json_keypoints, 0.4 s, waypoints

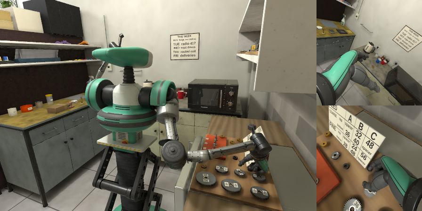R 41 -607 891, 31 53 -79, 45 -81 -38, 27, tips 15 18 124, 15 77 126, 6 43 74, -10 40 66, -21 39 59. L 469 211 1399, 73 -55 -41, -59 -81 4, 96, tips 15 12 123, 21 -106 124, 4 -106 125, -13 -107 122, -28 -104 102. Base. Camera -760 -505 1409, 88 38 -28, 38 -92 -3
{"right": {"points": [4.2, -671.0, 985.8, 30.3, -587.8, 900.1, 51.4, -625.9, 882.5], "thumb": [15.3, 18.0, 124.3], "index": [14.7, 76.6, 125.9], "middle": [6.0, 43.3, 74.4], "ring": [-9.9, 40.1, 65.9], "little": [-21.0, 39.2, 59.4]}, "left": {"points": [382.1, 276.7, 1448.1, 435.3, 163.9, 1401.2, 503.5, 257.6, 1396.7], "thumb": [15.0, 12.0, 123.1], "index": [21.1, -105.7, 124.2], "middle": [4.0, -106.2, 125.3], "ring": [-12.6, -106.9, 121.6], "little": [-28.2, -104.4, 102.2]}, "base": [0.0, 0.0, 0.000]}

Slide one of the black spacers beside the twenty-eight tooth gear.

{"right": {"points": [4.0, -643.1, 983.6, 29.8, -559.1, 898.6, 50.7, -596.8, 880.6], "thumb": [15.4, 17.9, 124.3], "index": [14.1, 76.3, 125.5], "middle": [5.7, 43.3, 73.8], "little": [-20.7, 39.3, 59.5]}, "left": {"points": [382.2, 276.2, 1448.2, 435.3, 163.4, 1401.2, 503.6, 257.1, 1396.7]}}
